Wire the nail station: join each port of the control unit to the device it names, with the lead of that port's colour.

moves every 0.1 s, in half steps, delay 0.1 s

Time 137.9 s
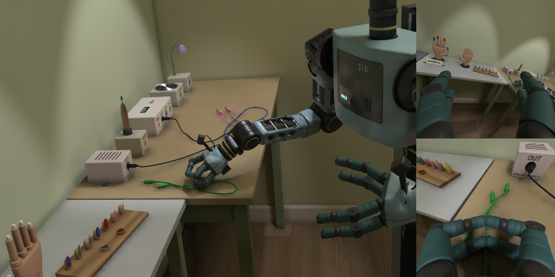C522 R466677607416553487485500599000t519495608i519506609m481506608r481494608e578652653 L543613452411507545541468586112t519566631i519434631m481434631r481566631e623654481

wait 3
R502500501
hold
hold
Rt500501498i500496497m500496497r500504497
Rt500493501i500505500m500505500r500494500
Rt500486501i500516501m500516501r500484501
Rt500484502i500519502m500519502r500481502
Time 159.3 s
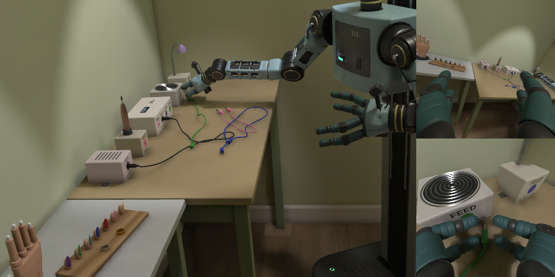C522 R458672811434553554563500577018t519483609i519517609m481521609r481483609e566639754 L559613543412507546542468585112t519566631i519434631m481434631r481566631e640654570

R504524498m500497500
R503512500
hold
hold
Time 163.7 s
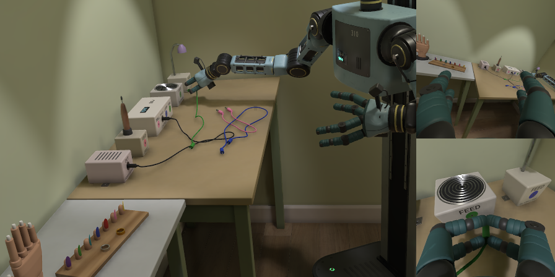C522 R461666808427553544551500586000t519496610i519507611m481510609r481491609e573637760 L559613543412507546542468585112t519566631i519434631m481434631r481566631e640654570

R511508481499458502500
R506508485499462502500
R500508490500468500500
R496506495500476500500e492464519
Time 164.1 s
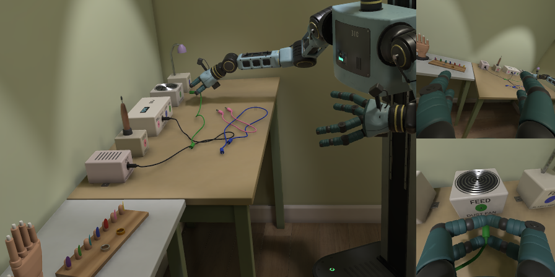C522 R462668805419553525530500596000t519496610i519507611m481510609r481491609e579630766 L559613543412507546542468585112t519566631i519434631m481434631r481566631e640654570

R496504499
R496500499
hold
hold
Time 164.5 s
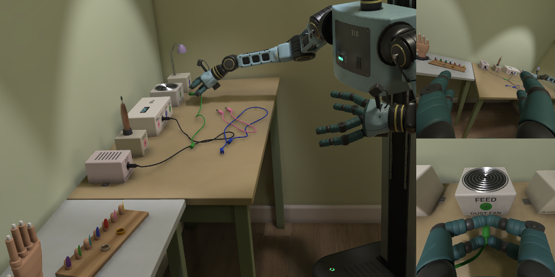C522 R461669804417553517520500598000t519496610i519507611m481510609r481491609e578625769 L559613543412507546542468585112t519566631i519434631m481434631r481566631e640654570

hold
R492498501
R482498504
R474496506
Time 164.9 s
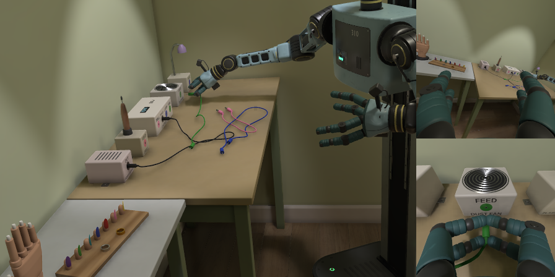C522 R460669804417553517519500598000t519496610i519507611m481510609r481491609e577625768 L559613543412507546542468585112t519566631i519434631m481434631r481566631e640654570

R473498507
R475496507
R479496505
R480498503
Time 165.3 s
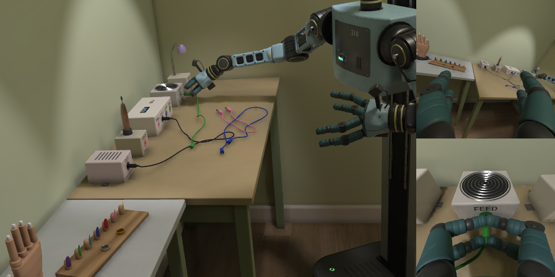C522 R456669806417553516519500598000t519496610i519507611m481510609r481491609e571625767 L559613543412507546542468585112t519566631i519434631m481434631r481566631e640654570

R482500502
R482500502
R482500502
R479500502m500493496
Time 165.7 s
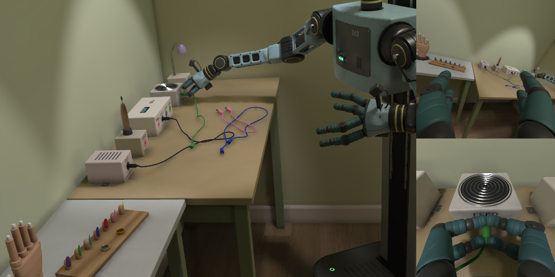C522 R453669806417553517520500598000t519496610i519507611m481510609r481491609e567625765 L559613543412507546542468585112t519566631i519434631m481434631r481566631e640654570

R476500503
R475502504
R475500504r500507497
R472500505t500506496
